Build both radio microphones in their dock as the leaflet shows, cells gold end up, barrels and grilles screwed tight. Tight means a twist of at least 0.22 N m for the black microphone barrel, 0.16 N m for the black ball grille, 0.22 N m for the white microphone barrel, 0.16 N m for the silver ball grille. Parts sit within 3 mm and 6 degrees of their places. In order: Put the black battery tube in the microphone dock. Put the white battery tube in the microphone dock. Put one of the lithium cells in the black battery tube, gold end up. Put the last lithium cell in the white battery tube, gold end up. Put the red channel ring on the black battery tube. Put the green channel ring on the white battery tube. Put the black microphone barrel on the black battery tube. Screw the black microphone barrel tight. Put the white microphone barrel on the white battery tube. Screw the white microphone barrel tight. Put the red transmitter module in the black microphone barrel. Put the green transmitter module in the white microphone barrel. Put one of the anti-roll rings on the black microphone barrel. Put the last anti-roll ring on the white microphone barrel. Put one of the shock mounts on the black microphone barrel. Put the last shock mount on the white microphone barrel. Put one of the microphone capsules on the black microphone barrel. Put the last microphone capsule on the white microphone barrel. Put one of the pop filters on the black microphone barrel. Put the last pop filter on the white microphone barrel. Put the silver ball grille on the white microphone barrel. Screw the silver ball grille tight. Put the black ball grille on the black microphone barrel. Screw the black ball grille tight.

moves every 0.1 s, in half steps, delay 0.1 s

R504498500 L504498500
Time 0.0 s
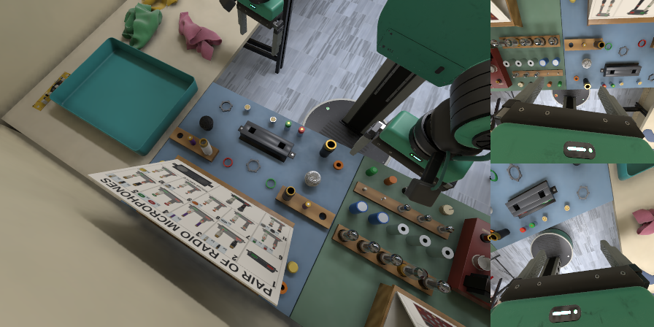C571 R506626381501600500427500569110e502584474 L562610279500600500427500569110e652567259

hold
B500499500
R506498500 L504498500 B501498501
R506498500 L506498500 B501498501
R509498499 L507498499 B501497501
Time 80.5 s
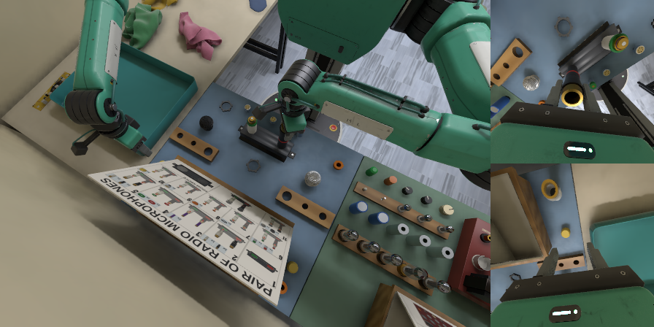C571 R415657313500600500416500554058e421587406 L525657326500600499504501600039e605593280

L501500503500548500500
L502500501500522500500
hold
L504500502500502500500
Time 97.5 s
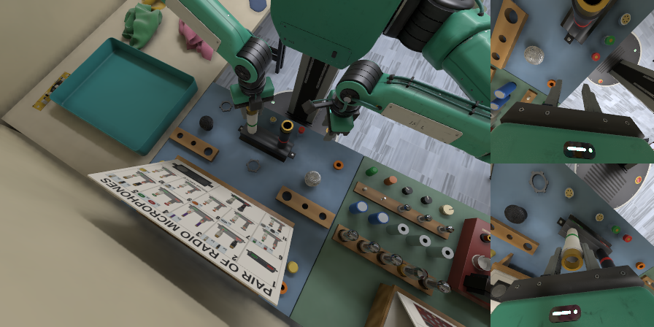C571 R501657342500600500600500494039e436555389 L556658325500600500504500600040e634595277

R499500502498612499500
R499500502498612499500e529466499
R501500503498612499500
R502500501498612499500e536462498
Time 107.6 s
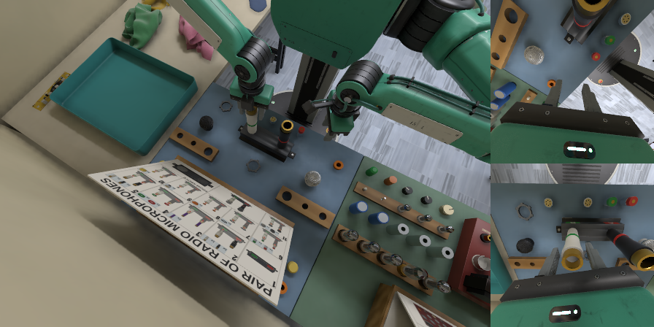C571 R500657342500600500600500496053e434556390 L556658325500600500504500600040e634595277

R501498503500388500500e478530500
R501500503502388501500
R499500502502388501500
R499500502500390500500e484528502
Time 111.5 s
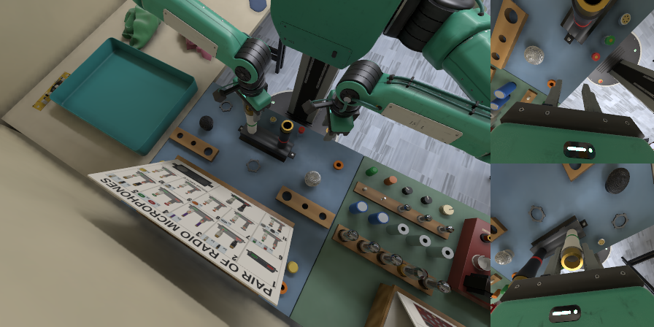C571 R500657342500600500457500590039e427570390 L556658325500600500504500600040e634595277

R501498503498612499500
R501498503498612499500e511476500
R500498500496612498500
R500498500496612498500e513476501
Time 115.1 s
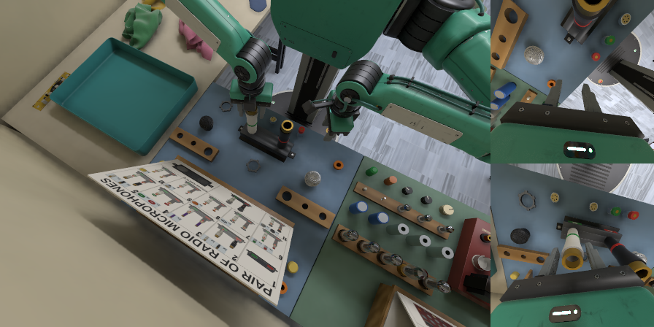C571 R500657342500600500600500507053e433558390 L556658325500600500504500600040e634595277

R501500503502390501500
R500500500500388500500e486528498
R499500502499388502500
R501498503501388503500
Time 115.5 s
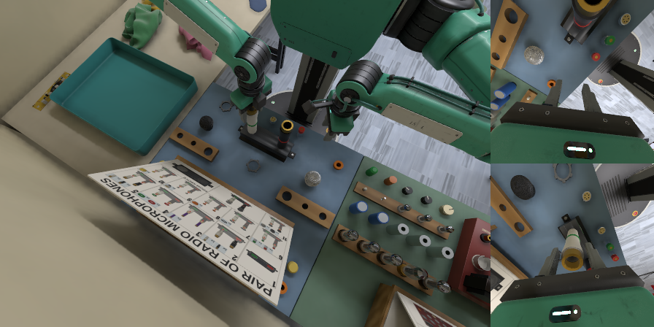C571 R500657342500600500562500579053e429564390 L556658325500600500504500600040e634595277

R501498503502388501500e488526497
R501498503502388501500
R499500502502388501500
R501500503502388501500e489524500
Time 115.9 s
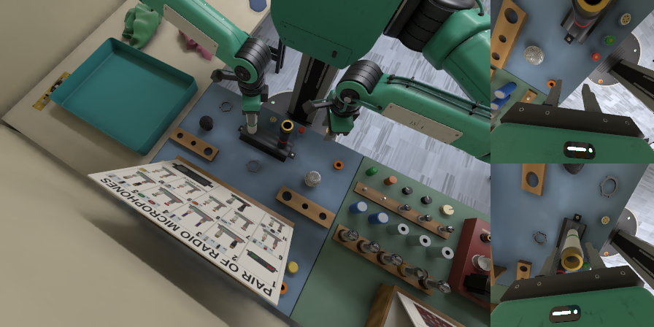C571 R500657342500600500483500599053e427570389 L556658325500600500504500600040e634595277

R499498502500390500500
R501498503500390500500e491520501
R500500504502388501500
R501500503501388503500
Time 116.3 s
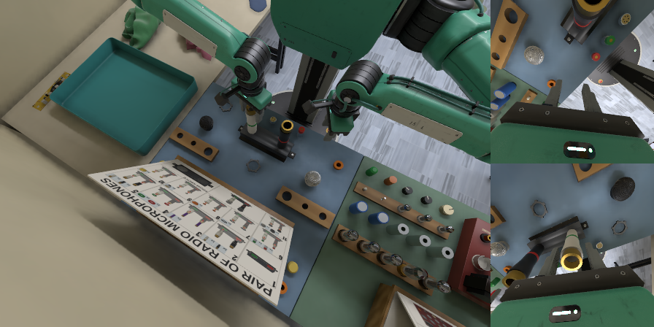C571 R500657342500600500416500554053e425574389 L556658325500600500504500600040e634595277

R499500502501388503500e494518498
R499498502502390501500
R501498503500398500500e496514500
R501498503500414500500
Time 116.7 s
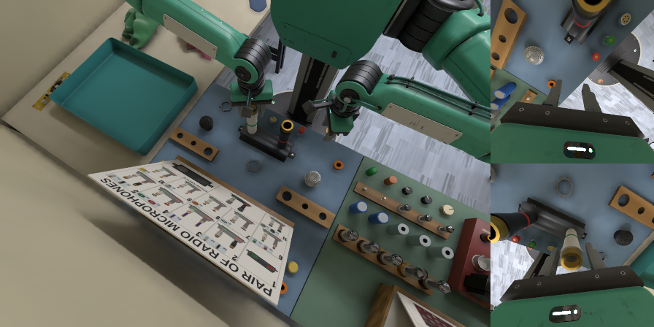C571 R500657342500600500406500466053e423578389 L556658325500600500504500600040e634595277

R501498503500448500500
hold
hold
hold
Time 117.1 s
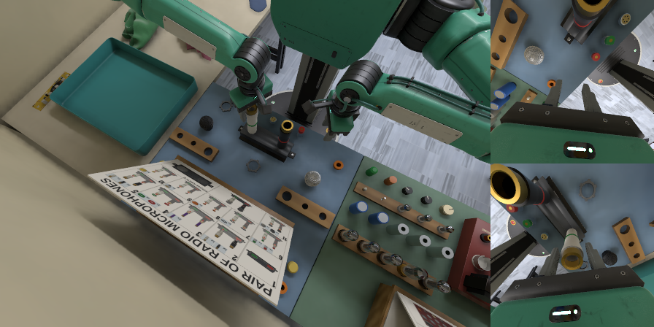C571 R500657342500600500416500446053e423579389 L556658325500600500504500600040e634595277

R501500503499500502460
R501500503500500500460
R499498502500500500461
hold
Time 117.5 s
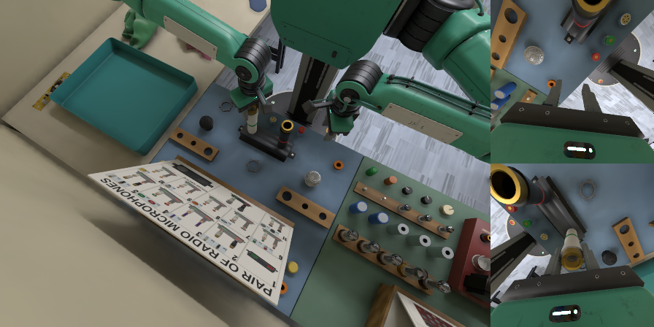C571 R500657342500600500416500446039e423579389 L556658325500600500504500600040e634595277

hold
hold
R501498503500542500500
R501498503500584500500e505488498
R501498503498600499500
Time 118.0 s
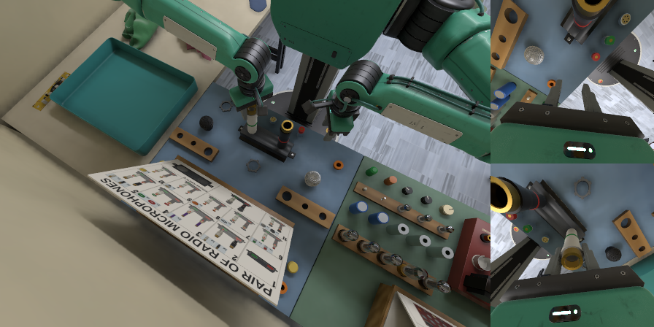C571 R500657342500600500404500473039e424578389 L556658325500600500504500600040e634595277

R499498502498600499500e506484500
R499498502498600499500
R499498502498600499500e506484500
R499498502498600499500
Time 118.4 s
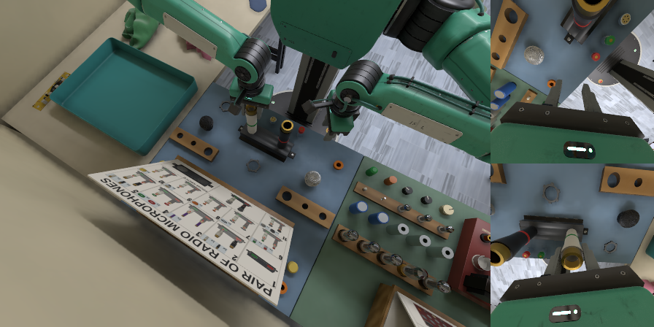C571 R500657342500600500416500554039e425574389 L556658325500600500504500600040e634595277

R499498502498602499500e506482502
R500498500498602499500
R500498500498600499500
R500498500498600499500e508480501
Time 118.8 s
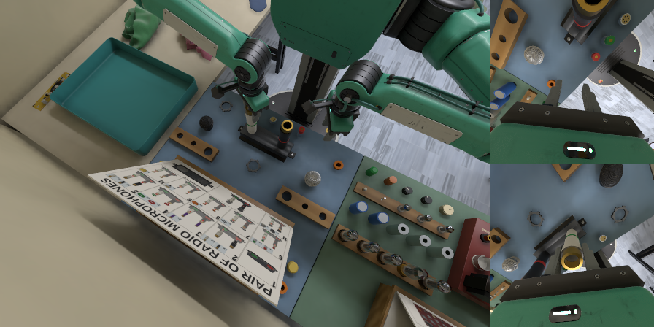C571 R500657342500600501467499594038e426571389 L556658325500600500504500600040e634595277

R500498500496596500500
R499498502496574500500
R499498502497546501500
R499496502497522501500
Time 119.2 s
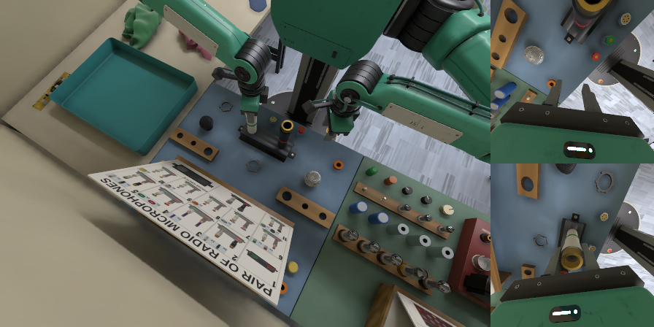C571 R500657342500600500519500598039e428568390 L556658325500600500504500600040e634595277

hold
R499498502500504500500
hold
R498498504500504500516
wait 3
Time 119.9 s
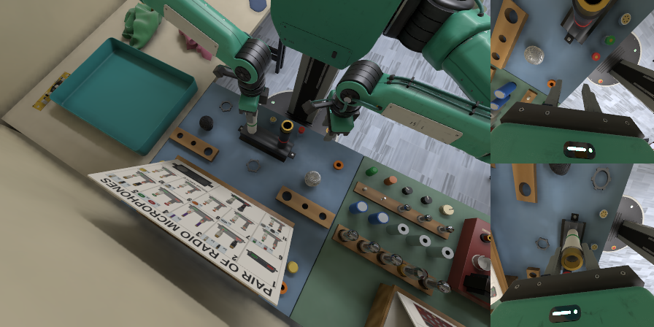C571 R500657342500600500522500598039e428567389 L556658325500600500504500600040e634595277

hold
R501498503
hold
L498502506500498500500
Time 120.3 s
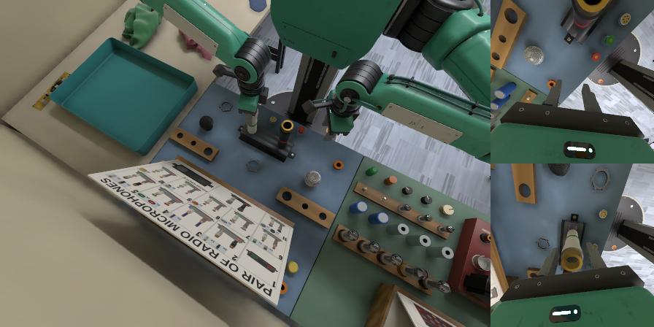C571 R500657342500600500523500597055e428567389 L556658325500600500504500600040e634595277

L493506510500496500500
L489512517500494500500
R499496502 L484518522500492500500
R499484502 L481522525500490500500
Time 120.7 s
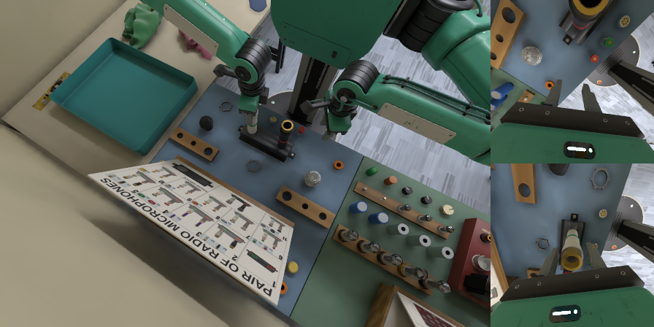C571 R500657342500600500524500597055e428567390 L554660328500600500501500600040e629596275

R501468503 L479524528500488500500
R501450503e501474518 L479524528499488502500
R498438506500498500500e501470524 L479524528499490502500
R484446522500488500500e485482541 L480526526500490500500
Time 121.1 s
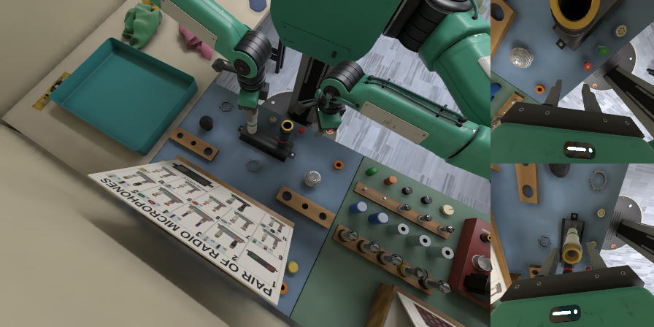C571 R500649342500600500523500597055e428562393 L550665333500600500492500600040e619600274

R467462538500478500485e469498558 L480528526500488500500
R450482553500472500500e456512573 L480528526500488500500
R444498561500470500500e454524578 L481526525500488500500
R448524556500470500500e459534567 L486522518500492500500
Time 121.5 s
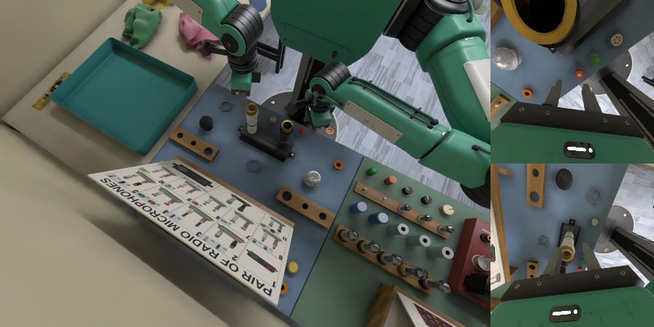C571 R492642350500600499507501600040e420564408 L545672338500600500484500599040e609604273

R459546546502470501500 L493518512500494500500
R475556529502474501500 L498512506
R487552514500478500500 L498508504500498500500
R495540507500484500500 L501504503500498500500
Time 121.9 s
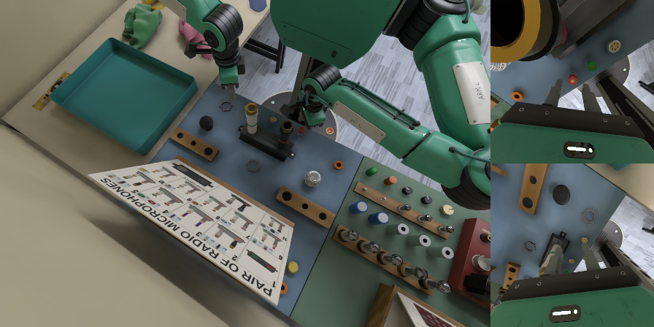C571 R484652359501600500486501599040e414572415 L544675340500600500480500598040e606606273

R501526503501490503500
R502514501499494502500 L502500501
R502506501
R501502503500500500500
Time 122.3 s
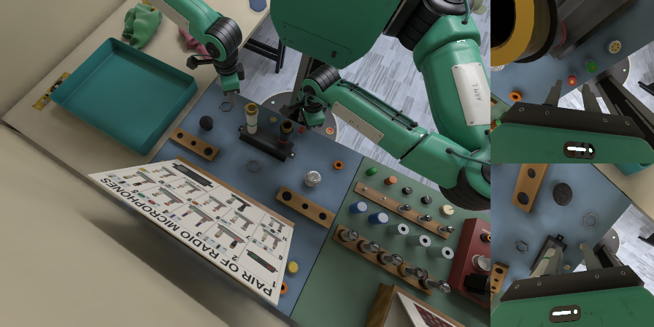C571 R484657359500600499479501598040e414575414 L543676340500600500479500598040e606607273

hold
R502498501
hold
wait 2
R502498501
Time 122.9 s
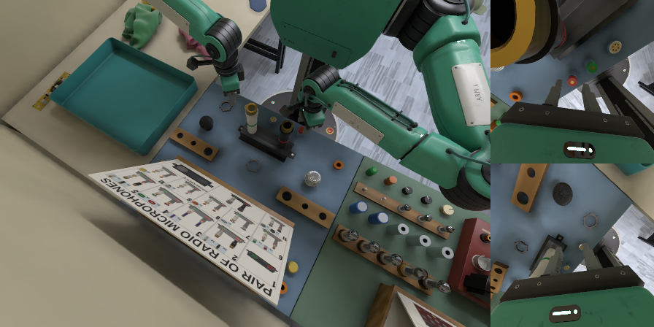C571 R484658359500600500479500598040e414575414 L543676340500600500479500598040e606607273

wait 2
R502498501 L501512503
L501524503
L502524501
L502518501
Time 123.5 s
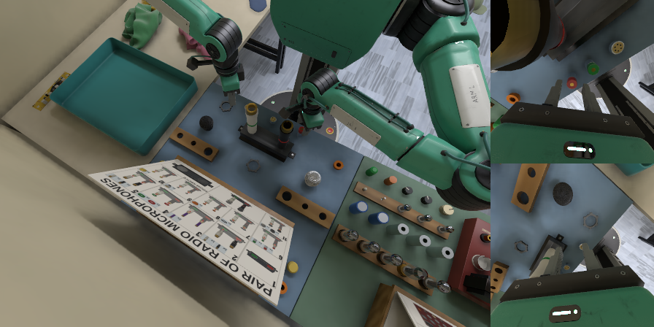C571 R484658359500600500479500598040e414575413 L543680340500600500479500598040e605610273

L502512501
L502506501
hold
hold
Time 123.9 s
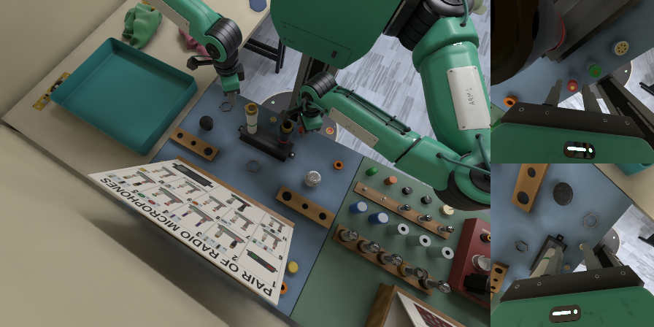C571 R484658359500600500479500598040e414575413 L543682340500600500479500598040e606611273

L501498503499500502460
hold
L501500503500500500500
hold
hold
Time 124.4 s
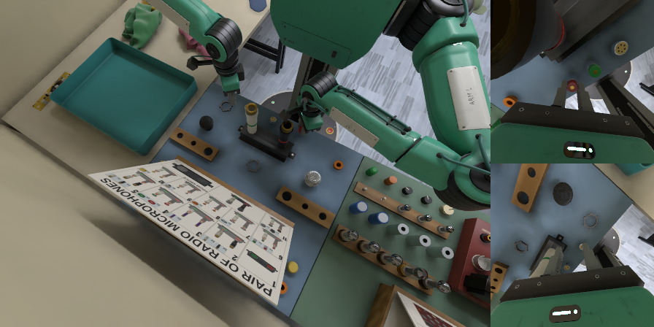C571 R484658359500600500479500598040e414575413 L543682340500600500479500598020e606611273

hold
L502482501500496500500
L502462501500492500500
L501436503500484500500
L501416503500474500500e504446502
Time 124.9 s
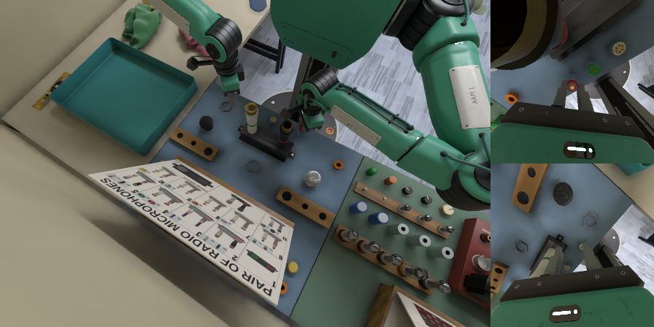C571 R484658359500600500479500598040e414575413 L544676340500600500475500597020e606607273

L499398502500468500500e508430501
L500390500500464500500e514426504
L498386499500464500500e515426506
L492388494500464500500e513430510
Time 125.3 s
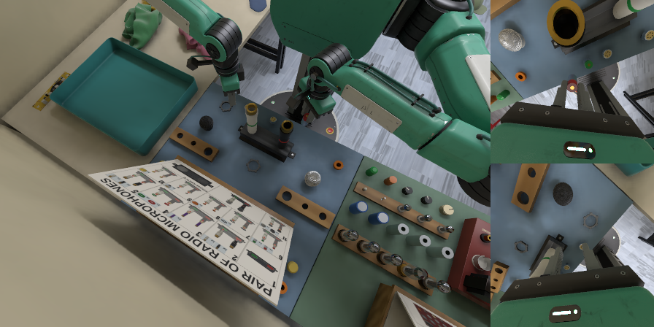C571 R484657359500600500479500598040e414574413 L543654340500600500452500588020e608591274

L478394484500462500500e508436512
L463404469500462500500e503448512
L442434452500464500500e491470507
L428468439500464500500e480488502
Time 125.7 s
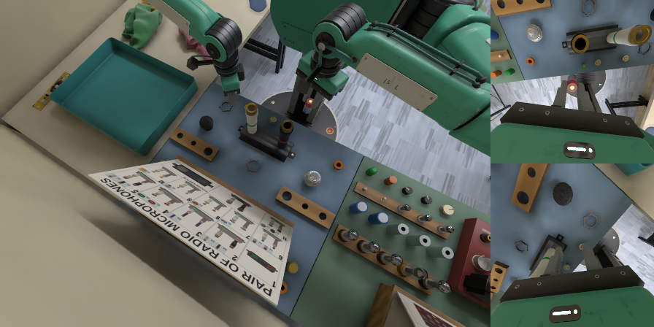C571 R484658359500600500479500598040e414575413 L537633335500600500430500571020e608579277

L435494444500470500500
R502500501 L452508460499480502500
L473512478499488502500
L489510491499492502500
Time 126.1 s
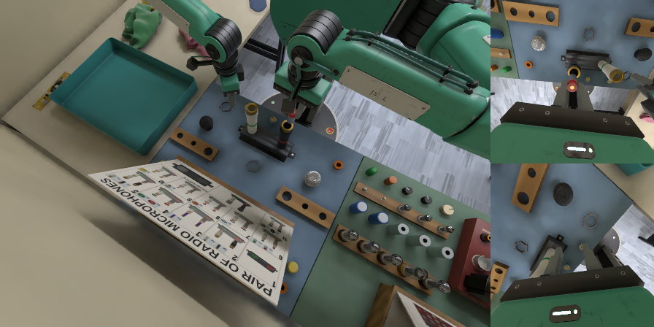C571 R484658359500600500479500598040e414574413 L524632325500600500417500556020e604580277

L497508497
hold
L502502501
hold
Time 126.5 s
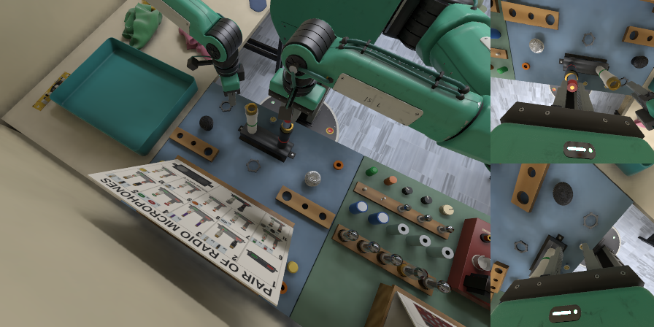C571 R484658359500600500479500598040e414574413 L523634324500600500416500554020e604581277

hold
hold
L506502507
L510506513
L510510513
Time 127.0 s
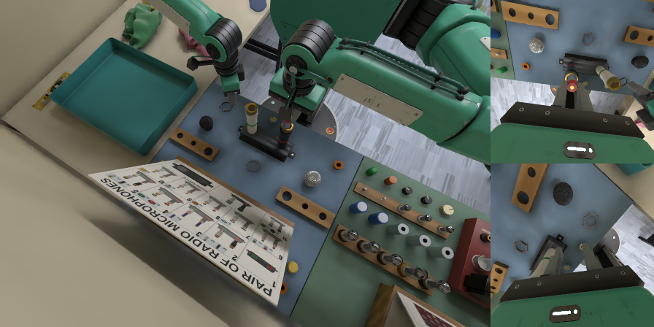C571 R484658359500600500479500598040e414574413 L524634325500600500416500554020e604581276

L507510509
L503508503
L502506501
L502506501
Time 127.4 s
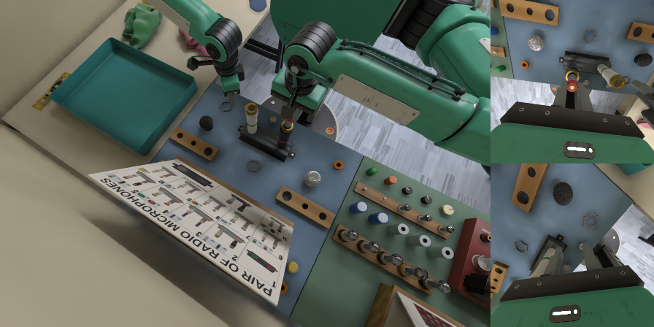C571 R484658359500600500479500598040e414574413 L525636326500600500416500554020e604582276

L501506503
L501506503
L501506503
hold
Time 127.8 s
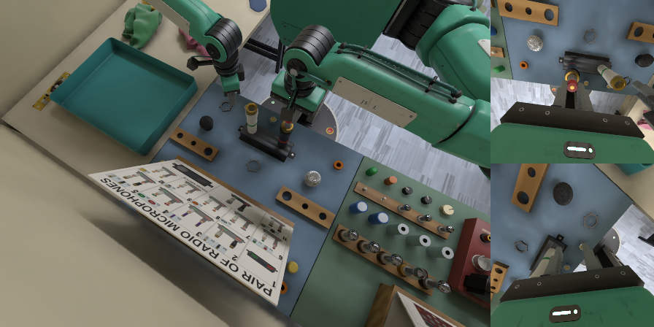C571 R484658359500600500479500598040e414574413 L525638326500600500416500554020e604583276

hold
hold
L502504501
L502512501
L502520501
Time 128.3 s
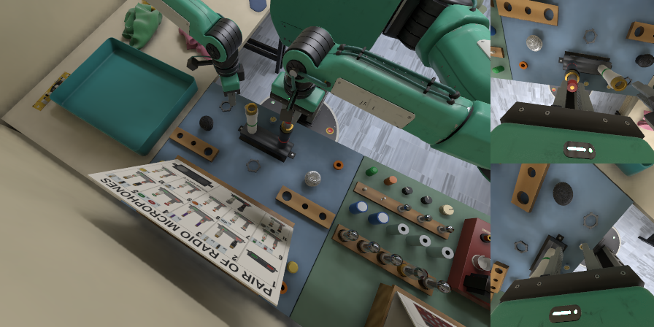C571 R484658359500600500479500598040e414574413 L525639326500600500416500554020e603584276

L502524501
L502524501
L503520503
L503512503
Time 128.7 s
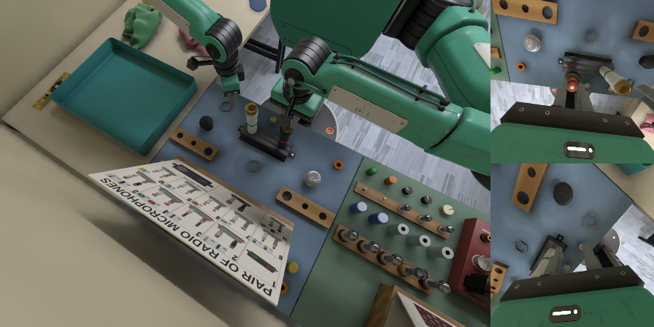C571 R484658359500600500479500598040e414574413 L525645326500600500416500554020e603587275

L502506501498500499517
hold
L502500501
hold
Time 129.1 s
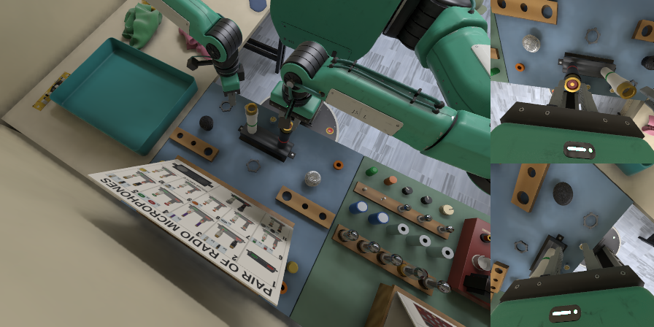C571 R484658359500600500479500598040e414574413 L525646326500600499416500554037e603587275

R502496501
R504488502500496500500
R506476500500492500500
R513460499500490500500e509478499
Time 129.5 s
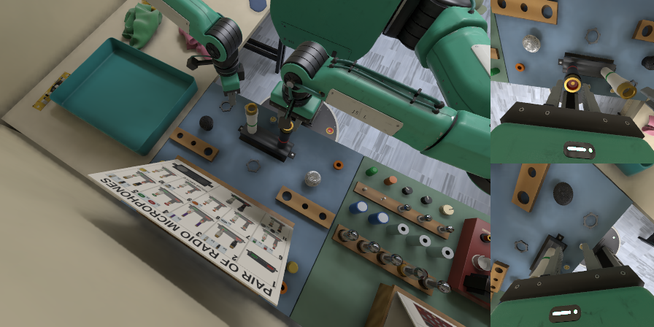C571 R484656359500600500477500597040e414573414 L525646326500600499416500554037e603587275

R523450497500486500500e514470493 L501496503
R541450491500482500500e520472474 L502486501
R555458488500480500500e528472455 L505476498
R567470485500480500500e534474440 L513472484
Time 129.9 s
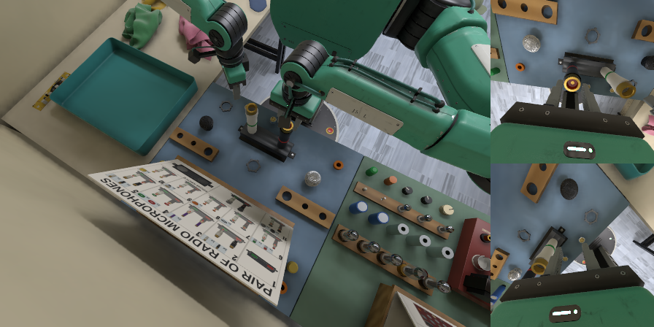C571 R490646357500600500466500594040e418567409 L525644326500600499416501554037e603586275

R572482485500480500500e540480432 L524476469502500501463
R574492484500478500500e540486430 L541492450
R577498482500478500500e546490428 L551512435500498500500e581516497
R576504484500480500500e548496427 L556528430e586524502
